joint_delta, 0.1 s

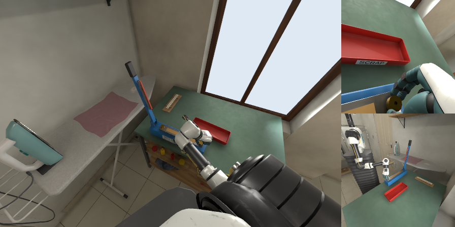R joints -4 17 99 -19 -103 101, 310 -432 96, 0 0 -100, -24 -97 0, 21, tips 15 28 124, 24 63 125, 6 65 125, -10 40 66, -22 39 59. Torso joints 449. Base. Head -33 46. Camera 58 -48 792, 58 -37 -72, -54 -84 0

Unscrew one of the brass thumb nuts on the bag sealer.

R500500501499500500483t502521494i499492497m500494498r500500497l501501497
